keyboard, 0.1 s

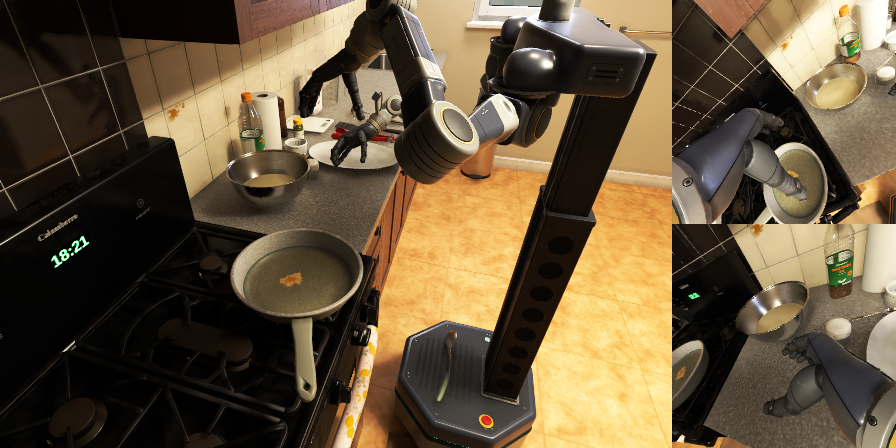R 34 549 1143, -19 55 -81, -93 16 32, 80, tips 15 -1 124, 21 93 126, 4 95 125, -13 95 122, -28 96 106. L -7 290 837, 0 100 0, 95 0 -31, 96, tips 15 12 123, 21 -106 124, 4 -106 125, -13 -107 122, -28 -104 102. Camera 1591, 0 57 82, 100 1 0

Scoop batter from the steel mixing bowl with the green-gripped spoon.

R> d9 s10 i1 q2 j3 x19 thumb 0 4 0 index 0 -5 0 middle 0 -4 0 ring 0 -4 0 little 0 -5 0
